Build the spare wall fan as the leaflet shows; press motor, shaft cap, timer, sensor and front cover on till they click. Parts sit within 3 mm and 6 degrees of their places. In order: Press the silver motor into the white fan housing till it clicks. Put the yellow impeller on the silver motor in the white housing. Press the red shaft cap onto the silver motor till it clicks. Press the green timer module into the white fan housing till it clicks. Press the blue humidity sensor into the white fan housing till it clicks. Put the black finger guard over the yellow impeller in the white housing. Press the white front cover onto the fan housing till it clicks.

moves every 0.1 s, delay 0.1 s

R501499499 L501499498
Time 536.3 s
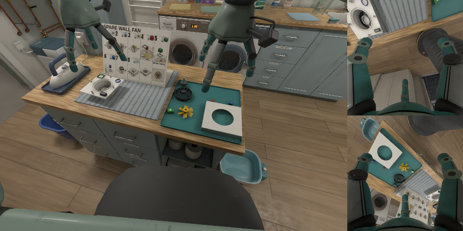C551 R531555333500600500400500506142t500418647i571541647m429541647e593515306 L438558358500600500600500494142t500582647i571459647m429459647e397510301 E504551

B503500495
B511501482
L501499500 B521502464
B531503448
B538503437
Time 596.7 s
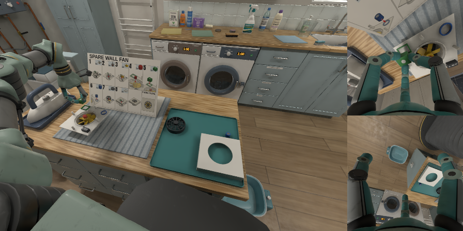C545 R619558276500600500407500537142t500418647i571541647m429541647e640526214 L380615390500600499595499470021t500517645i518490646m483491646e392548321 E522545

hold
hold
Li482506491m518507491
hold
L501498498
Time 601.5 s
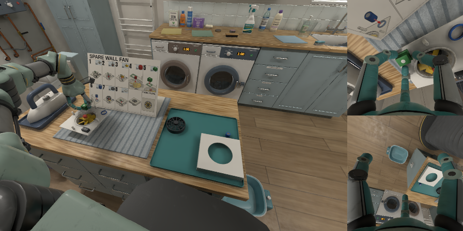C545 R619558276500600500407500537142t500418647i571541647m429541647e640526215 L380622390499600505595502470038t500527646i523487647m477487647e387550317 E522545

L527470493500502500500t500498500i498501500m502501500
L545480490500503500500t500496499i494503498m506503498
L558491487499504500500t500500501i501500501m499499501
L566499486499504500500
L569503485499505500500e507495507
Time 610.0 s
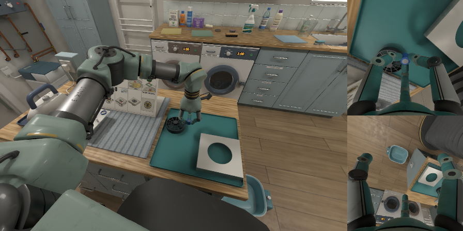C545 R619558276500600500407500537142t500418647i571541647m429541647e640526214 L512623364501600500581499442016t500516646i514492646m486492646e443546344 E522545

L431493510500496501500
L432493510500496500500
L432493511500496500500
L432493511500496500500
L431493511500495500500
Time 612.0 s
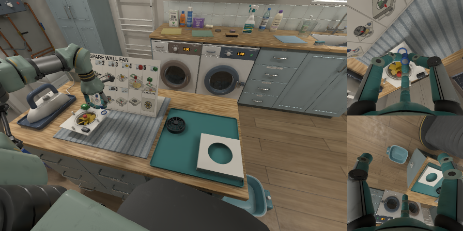C545 R619558276500600500407500537142t500418647i571541647m429541647e640526215 L408615381501600500592499461016t500516646i513492646m486492647e385546314 E522545

L498504499t500486493i482510489m519511488
hold
hold
hold
hold
hold
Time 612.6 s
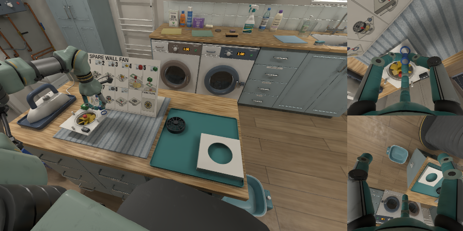C545 R619558276500600500407500537142t500418647i571541647m429541647e640526215 L407617381501600500592499461016t500516646i513492646m486492646e385547314 E522545

L501499499
L502499499
L503498499
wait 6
L500500499
L500502499
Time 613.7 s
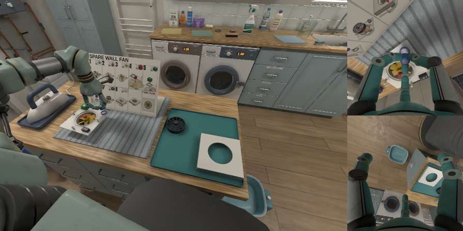C545 R619558276500600500407500537142t500418647i571541647m429541647e640526215 L408617381501600500592499461016t500516646i513492646m486492646e385547314 E522545

L500505499
L500506499
L500506499
L500505499
L500506499
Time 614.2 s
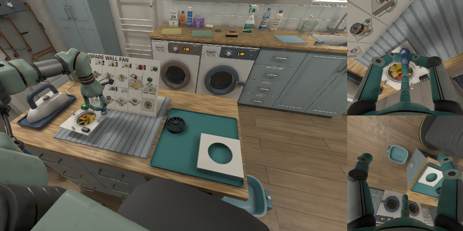C545 R619558276500600500407500537142t500418647i571541647m429541647e640526215 L408619381501600500592499461016t500516646i513492646m486492646e385548315 E522545

L500506499
L500506499
L500505499
L500505499
L500505499
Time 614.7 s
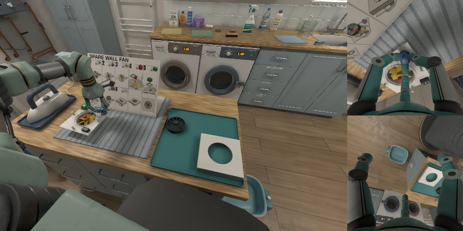C545 R619558276500600500407500537142t500418647i571541647m429541647e640526215 L408622381501600500592499461016t500516646i513492646m486492646e385549315 E522545

L500505499
hold
L500501498
hold
hold
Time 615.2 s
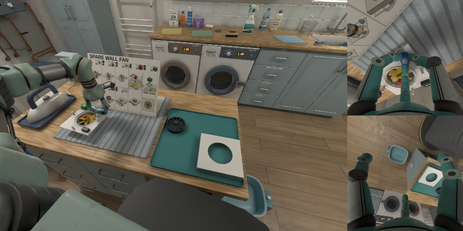C545 R619558276500600500407500537142t500418647i571541647m429541647e640526215 L408624381501600500592499461016t500516646i513492646m486492646e385549315 E522545

L500500499
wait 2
L500499499i483511490
Lt500489495i487508493m514509492
Lt500496499i495503498m505503498
Lt500501500i500499500m499500500
Lt500502500i502499500m498499500
Lt500503500i503498500m498499500
Lt500504500i503498500m497498500
Lt500504500i504498500m496498500
Lm497498500
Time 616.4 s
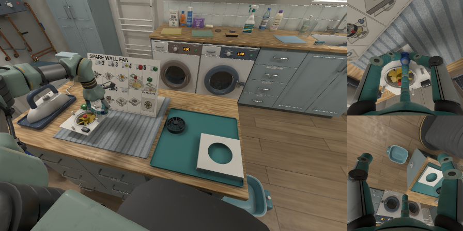C545 R619558276500600500407500537142t500418647i571541647m429541647e640526215 L408624381501600500592499461025t500521647i517490647m482490647e385549315 E522545

hold
hold
L500496499
L500487499
L502476498t500504500i504498500m497498500
L512469497t500512500i511494500m490494500e503486502
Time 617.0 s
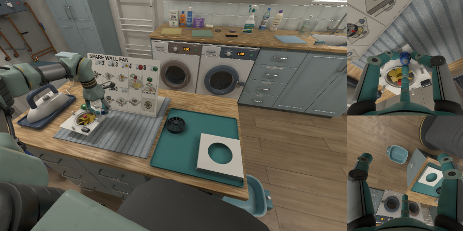C545 R619558276500600500407500537142t500418647i571541647m429541647e640526215 L408622381501600500592499461030t500523647i520489647m480488647e385548315 E522545

L525469495t500520500i518490500m483490500
L543479494t500525500i522487500m478487500
L558491492t500526500i524486500m476486500
L567500491500501501500t500523500i521488500m479488500
L570504491m486492499
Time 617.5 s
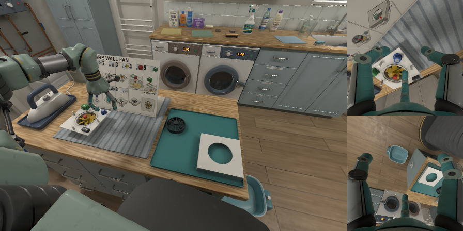C545 R619558276500600500407500537142t500418647i571541647m429541647e640526215 L422614380500600500592500461092t500555647i547473647m454473648e389544319 E522545

L570505491
L569505490
L569505490500501499500
L569505490
L570505491
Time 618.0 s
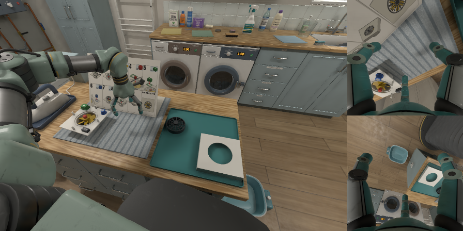C545 R619558276500600500407500537142t500418647i571541647m429541647e640526215 L451617376500600500592500460114t500565647i556468647m444467647e402544329 E522545

L570505491500501500500
L570505491e553499525
L569505490
L568505490500501499500
L567506491
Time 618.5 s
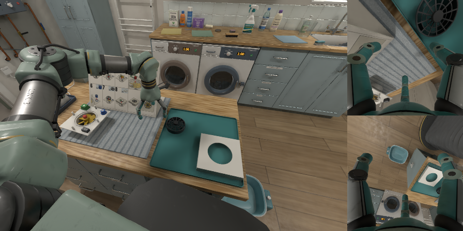C545 R619558276500600500407500537142t500418647i571541647m429541647e640526214 L480619373499600500591501459114t500565647i556468647m444467646e423544339 E522545

L560508492
L550512493500501500500
L533517495
L518520497
L506519498
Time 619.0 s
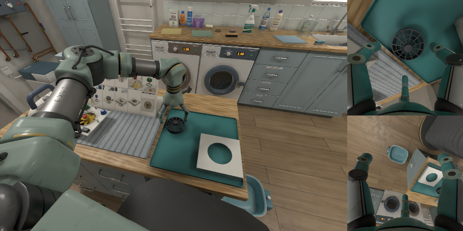C545 R619558276500600500407500537142t500418647i571541647m429541647e640526214 L501625371499600500591501458114t500565647i556468647m444467646e439548343 E522545

L501514499
hold
hold
L499500499
hold
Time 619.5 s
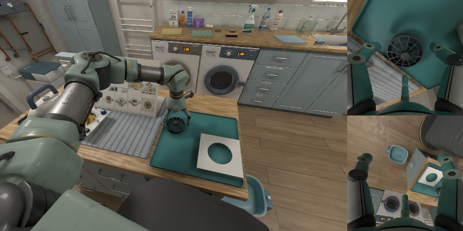C545 R619558276500600500407500537142t500418647i571541647m429541647e640526214 L502630371499600500591500458114t500565647i556468647m444467646e440550344 E522545

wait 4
L498499500
L497499500
hold
hold
hold
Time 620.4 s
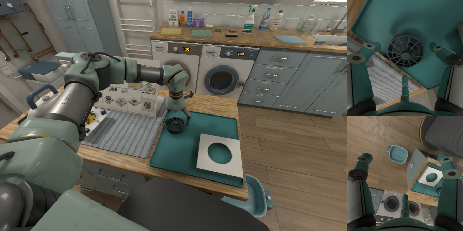C545 R619558276500600500407500537142t500418647i571541647m429541647e640526214 L502630371499600500591500458114t500565647i556468647m444467646e440550344 E522545

hold
L499504499501497499500
L499510499501494499500
L499516498500493499500
L499519498500495500500
L499517499
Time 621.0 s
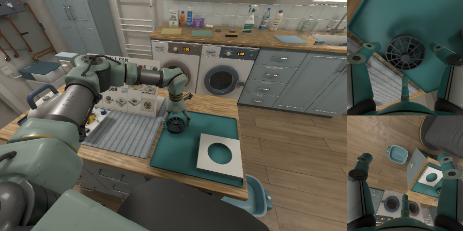C545 R619558276500600500407500537142t500418647i571541647m429541647e640526214 L502634371500600500593500464114t500565647i556468647m444467646e440554344 E522545

L499514499
hold
hold
hold
Lt500494500i497501500m504502500
Lt500493500i497502500m505503500
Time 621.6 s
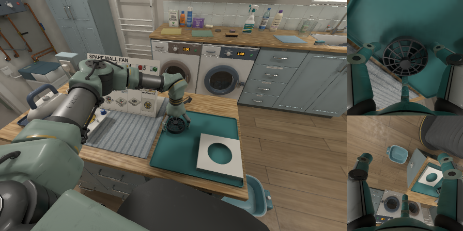C545 R619558276500600500407500537142t500418647i571541647m429541647e640526214 L502638371500600501593500464113t500564647i556468647m444468646e440556344 E522545

hold
Lt500498499i497502499m505503500
Li497502499m505503500
Li496502500m505503500
Lt500498500i495503500m505503500
Lt500497500i495503500m505503500
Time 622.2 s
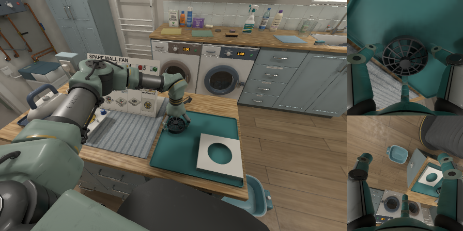C545 R619558276500600500407500537142t500418647i571541647m429541647e640526214 L502638371500600500593500464098t500559646i550471646m452472646e440556344 E522545

Lt500499500i499500500m500501500
Lt500493501i490506500m510506500
Lt500484500i480512499m520511498
Lt500478498i472517495m529516494
L499497500t500478498
L499487500m527515494
L496474500m526515495
L484464499500501500500
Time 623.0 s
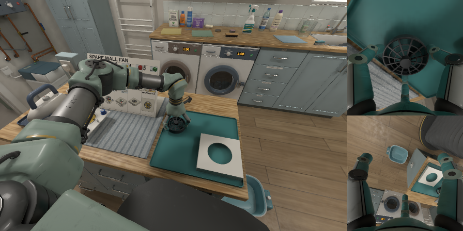C545 R619558276500600500407500537142t500418647i571541647m429541647e640526214 L502636371500600500593500464093t500557647i548473646m455474646e440554344 E522545

L468461500500503500500
L451466500500505500500
L439472501500507500500
L432477501500507500500
L430479502499508500500
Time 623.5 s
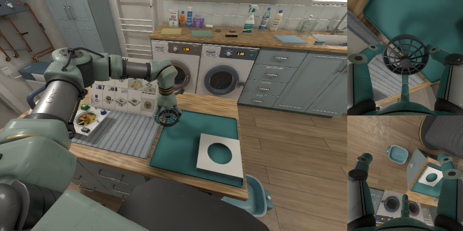C545 R619558276500600500407500537142t500418647i571541647m429541647e640526214 L486623371500600501591500459093t500557647i548473646m455474647e422545339 E522545

L430479502499507500500
L431479501499507500500
L431479501500507500500
L431478501500508500500
L431479501500508501500
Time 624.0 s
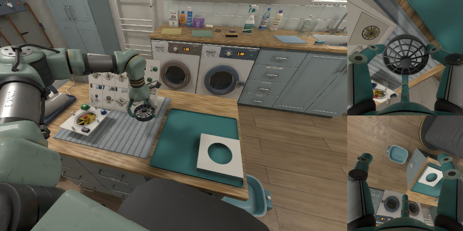C545 R619558276500600500407500537142t500418647i571541647m429541647e640526214 L458615372501600500586500450093t500557647i548473646m455474647e400542328 E522545

L432479501500507501500
L439485501500506501500
L448492501500505500500
L465504500500504500500
L480512500
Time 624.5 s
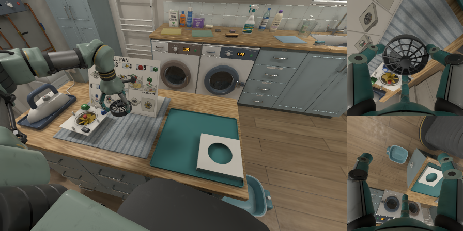C545 R619558276500600500407500537142t500418647i571541647m429541647e640526215 L433609373501600500581500442093t500557647i548473646m455474647e388542317 E522545

L492516499
L497513499500500501500
L499507499
hold
hold
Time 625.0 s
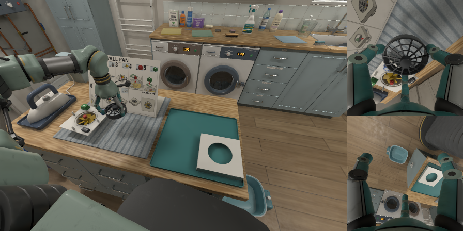C545 R619558276500600500407500537142t500418647i571541647m429541647e640526215 L429614373500600500580500441093t500557647i548473646m455474647e387544316 E522545

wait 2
L501499499i474517496
hold
B499504501
B496515504
B492530509
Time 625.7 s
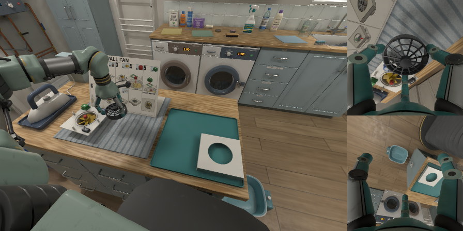C545 R618559276499600500407499537142t500418647i571541647m429541647e638526215 L428614373499600500580501441093t500557647i548473647m455474647e385544317 E522545

B489544513
B486552515
B486553515
Lm525516495 B488546513
B491534510
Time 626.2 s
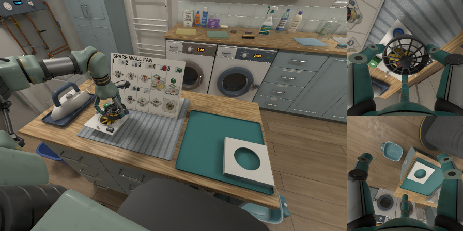C545 R619557276501600500407501537142t500418647i571541647m429541647e643526214 L430615372501600500581499441093t500557647i548473647m455474647e390544316 E522545

B495518506
hold
hold
hold
hold
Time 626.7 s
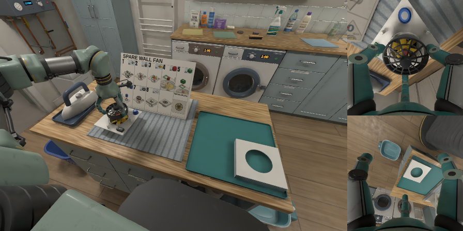C545 R619559276499600500407499537142t500418647i571541647m429541647e639526215 L429614373500600500580501440093t500557647i548473647m455474647e386544317 E522545

hold
hold
hold
hold
hold
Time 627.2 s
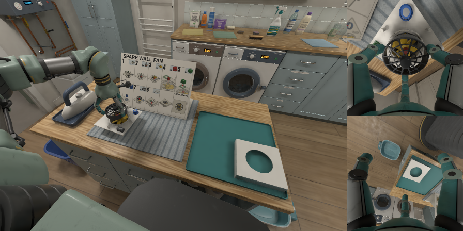C545 R619558276500600500407500537142t500418647i571541647m429541647e641526215 L429614373500600500581500441093t500557647i548473647m455474647e387544317 E522545

hold
hold
hold
hold
hold
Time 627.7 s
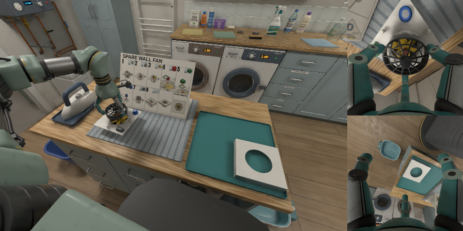C545 R619558276500600500407500537142t500418647i571541647m429541647e640526215 L429614373500600500580500441093t500557647i548473647m455474647e387544317 E522545

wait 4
L501498499
hold
Li474518496
hold
hold
L500500498
L499502498
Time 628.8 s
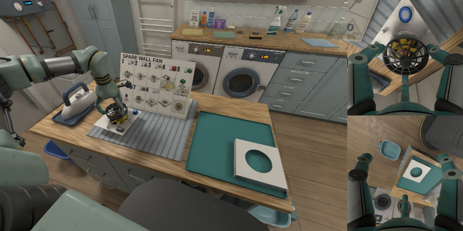C545 R619558276500600500407500537142t500418647i571541647m429541647e640526215 L429614373500600500581500441093t500557647i548473647m455474647e387544317 E522545

L499505498
L499506499
L499506499
L499506499
L499506499
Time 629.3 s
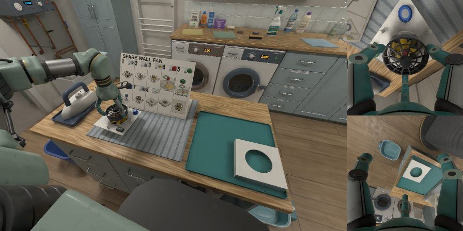C545 R619558276500600500407500537142t500418647i571541647m429541647e640526215 L429617373500600500581500441093t500557647i548473647m455474647e387545317 E522545

L499506499
L499506499
L499506498
L500506498
L500506499
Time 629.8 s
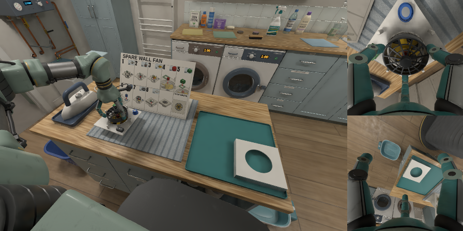C545 R619558276500600500407500537142t500418647i571541647m429541647e640526215 L429620373500600500581500441093t500557647i548473647m455474647e387546317 E522545

L500505499
L500505499
L500505499i474518495m524517495
L500504499
hold
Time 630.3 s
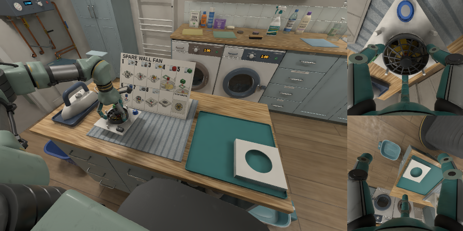C545 R619558276500600500407500537142t500418647i571541647m429541647e640526215 L429623373500600500581500441093t500557647i548473647m455475647e387547317 E522545

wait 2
Lt500482498i478515496m521514496
Lt500492500i491506500m509506500
Lt500501500i501500500m500499500
Lt500501500i502499500m499499500
Lt500502500i502499500m498499500
Lt500503500i503498500m497498500
Lt500507500i506496500m490495500
Lt500504500i504497500m492495500
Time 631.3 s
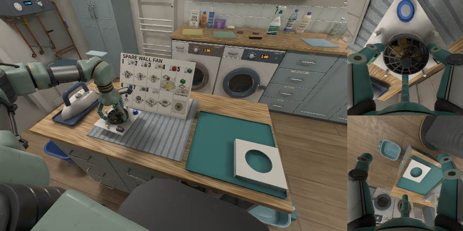C545 R619558276500600500407500537142t500418647i571541647m429541647e640526215 L429623373500600500580500441102t500561646i552471647m452473647e387547317 E522545

Lt500501500
hold
Li500499500
L500491499
L500482498
L503469497500498500500
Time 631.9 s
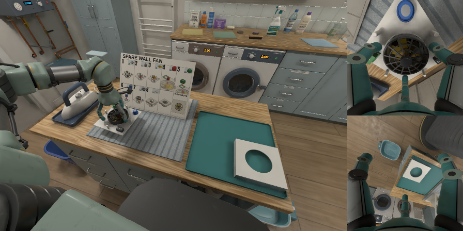C545 R619558276500600500407500537142t500418647i571541647m429541647e640526215 L429622373500600500580500441111t500564646i555468647m445468647e387547317 E522545

L508461494500496500500t500502500i503499500m498499500
L521466488500490500500t500511500i510494500m491494500
L534480481500484500500t500517501i516491500m485491500
L544494476500480500500t500513500
L548501474500477500500t500506500
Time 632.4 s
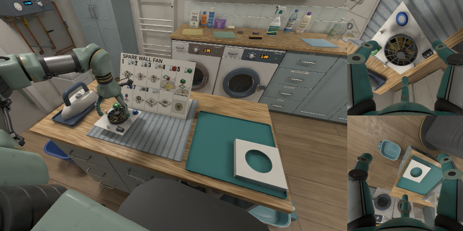C545 R619558276500600500407500537142t500418647i571541647m429541647e640526215 L436611369500600501587500451140t500578647i568461647m433461647e389543318 E522545

L550503473500477500500t500503500
L550504472499476500500t500502500
L550504472499476500500e526499521
L550504473500476499500e528498521
L550504473500476499500
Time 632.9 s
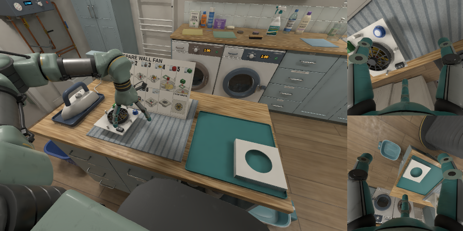C545 R619558276500600500407500537142t500418647i571541647m429541647e640526215 L457613358499600500598501482142t500582647i571459647m429459647e397543325 E522545

L550504473500476499500
L550504473500476500500
L550504473500476500500
L550504473500476500500
L549504472500476499500
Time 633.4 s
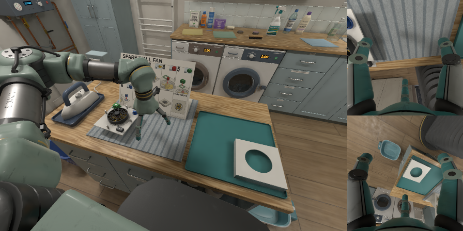C545 R619558276500600500407500537142t500418647i571541647m429541647e640526215 L478615348499600500599501516142t500582647i571459647m429459647e412544335 E522545

L549505472500476499500
R499499499 L549504473500476499500
R499503503500498500500 L550504473500476499500
R498509509500496500500 L550504473500476500500
R498521521500491500500 L549504473500476500500
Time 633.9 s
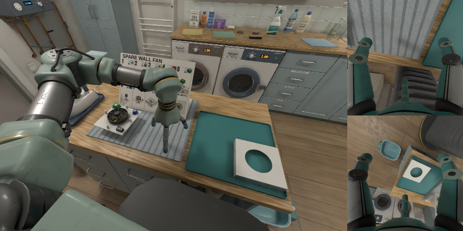C545 R619559277500600500407500536142t500418647i571541647m429541647e640526215 L499617337500600501588500548142t500582647i571459647m429459647e431548342 E522545

R497533532500486500500 L549504473499476500500
R496543542500482500500 L549505473500476499500
R495548547500479500500 L549505473500476499500
R495550549501478500500 L549505473500476499500
R495551549501478500500 L549504473500476499500
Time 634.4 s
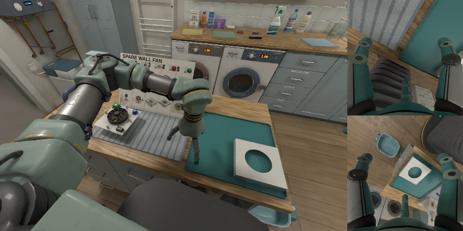C545 R618574291500600499401500515142t500418647i571541647m429541647e640532229 L519619327500600500566500575142t500582647i571459647m429459647e454554344 E522545

R495551549501478500500 L549504473500476499500
R495551549501479500500 L549503473500476500500
R495551549501479500500 L549504473500476500500
R495551549501478500500 L549504473500476500500
R495551549501478500500 L549504473500476499500
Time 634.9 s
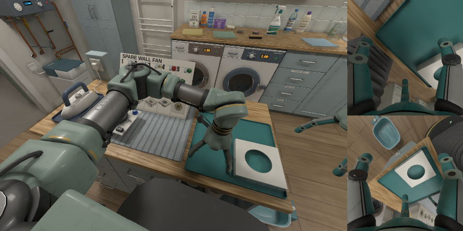C545 R616596312499600499401499484142t500418647i571541647m429541647e637540247 L540621316499600500537500593142t500582647i571459647m429459647e477559341 E522545

R495550549501478499500 L548504473500476499500
R496548545501480499500 L543504475500479499500
R496546540502483499500 L536505479500482499500
R497541528501488500500 L524507485500488500500
R498535516501493500500 L513508491500493500500
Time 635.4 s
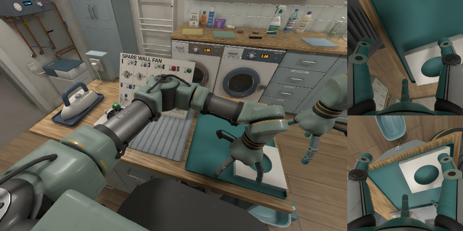C545 R614617331500600499410499456142t500418647i571541647m429541647e629551263 L559624306500600500507500600142t500582647i571459647m429459647e495564333 E522545

R499526507 L505507496
R499518502 L501505499
R499509500
hold
hold
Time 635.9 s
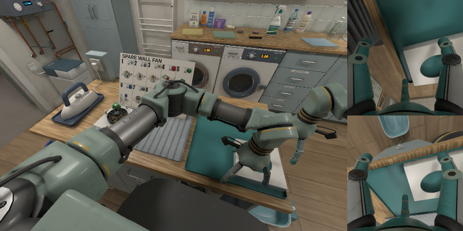C545 R614626334499600500412499453142t500418647i571541647m429541647e628555265 L561626305499600500503500600142t500582647i571459647m429459647e496566332 E522545

hold
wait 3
L497499499
hold
hold
hold
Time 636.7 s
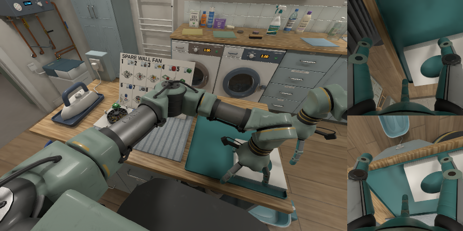C545 R614626334500600500412500453142t500418647i571541647m429541647e628555265 L561627305500600500503500600142t500582647i571459647m429459647e496566332 E522545

R498501499 L498501500
R497505498501499499500 L497505499
R495511498 L497511499500499499500
R495516498 L497516498
R496520498 L497520498
R497522498 L498522499
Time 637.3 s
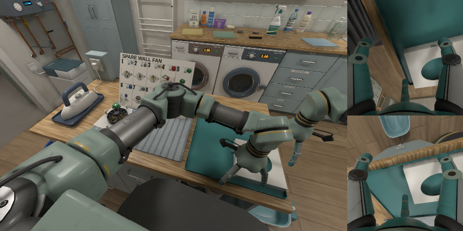C545 R613631333500600501412501452142t500418647i571541647m429541647e628558265 L561630305500600500502500600142t500582647i571459647m429459647e495569332 E522545

R496518498 L500519501
R494513497 L503513502
R492506496 L506506503
R491502495 L507502503
R491500494 L507500503
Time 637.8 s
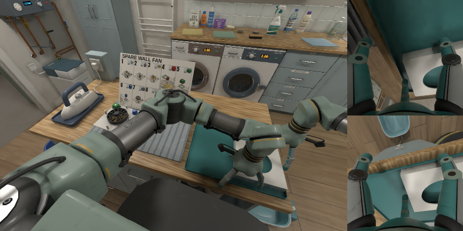C545 R611637332500600501412501452142t500418647i571541647m429541647e627562265 L562637306500600500502500600142t500582647i571459647m429459647e496573330 E522545

R491499495 L506500502
R493499496 L504499502
R494499497 L502499502
Lm499501500
Rm501503500 L501499501
